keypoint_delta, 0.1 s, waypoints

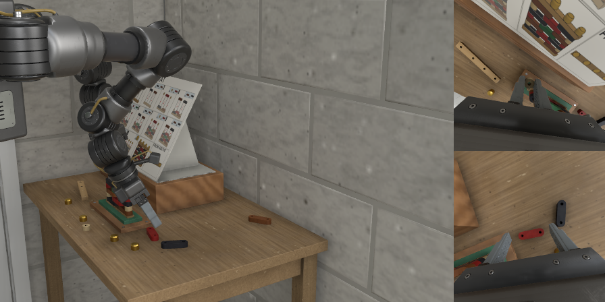R -192 532 1333, 44 88 17, 37 0 -93, 79. L -327 464 1581, 14 97 19, 80 0 -60, 19. Camera 589, 0 26 96, 100 1 0

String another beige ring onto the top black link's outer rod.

R499500500499499501500499501 L494474486496500496519501491
